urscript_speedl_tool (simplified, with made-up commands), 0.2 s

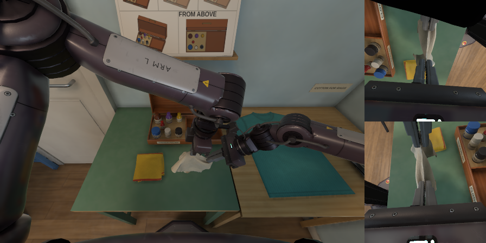R 106 491 245, -71 70 1, 1 0 100, 2. L 39 435 246, -17 98 0, 0 0 -100, 3. Base. Head 0 48. Camera 1430, 0 75 67, 100 0 0

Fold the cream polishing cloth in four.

right: speedl(in_tool([0.008, -0.032, 0.019, 0.42, 0.25, -0.36]), a=5)
right: rq_move(252)
left: speedl(in_tool([-0.001, 0.066, -0.010, -0.08, -0.19, -0.50]), a=5)
left: rq_move(255)
set_base([0.000, 0.000, 0.00])
set_head([0.00, 0.00])
